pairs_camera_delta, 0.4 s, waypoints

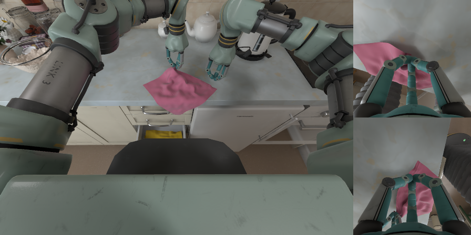R 172 -183 579, 0 49 87, -54 73 -41, 0, tips 0 -6 146, 6 6 146, -8 4 145. L 1 -252 620, 0 50 87, 51 -75 43, 0, tips 0 3 147, 7 -3 147, -6 -5 146. Base. Head 0 60. Camera 1385, 0 -50 -87

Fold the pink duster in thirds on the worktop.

R: position x=+0 y=+0 z=+0 thumb thumb_x=+0 thumb_y=-1 thumb_z=+1 index index_x=-1 index_y=-1 index_z=+1 middle middle_x=+2 middle_y=+0 middle_z=+1 | L: position x=+1 y=-2 z=+0 grip=+53 thumb thumb_x=+0 thumb_y=-33 thumb_z=-27 index index_x=-40 index_y=+22 index_z=-41 middle middle_x=+38 middle_y=+24 middle_z=-40 | base forward=+0 left=+0 turn_left=+0.0
